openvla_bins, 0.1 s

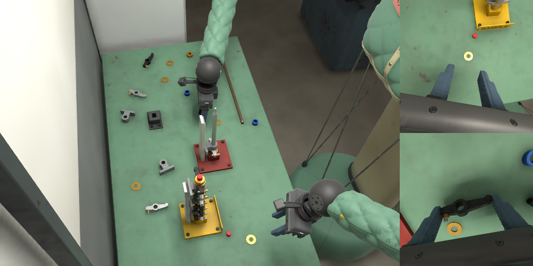R 8 -87 1512, -10 58 81, -9 -81 58, 81. L 209 247 1098, -42 46 78, 15 -81 57, 40. Base. Camera 1981, 0 -58 -82

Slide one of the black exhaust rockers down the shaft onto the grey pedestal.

128 129 129 126 107 143 164 128 128 128 128 128 128 92 128 128 128
